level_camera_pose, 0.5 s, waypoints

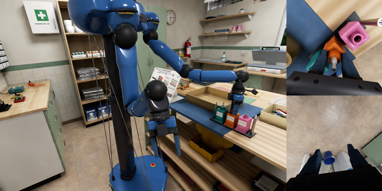R 65 374 392, 13 95 -29, 98 -18 -12, 69. L 548 444 785, 0 100 0, -37 0 -93, 41. Base. Camera 555, -2 36 93, 100 5 0
R516594348513595471598482488069 L637611446500600500463500407041 B500500500

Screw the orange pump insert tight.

L637610446499600501538501407041
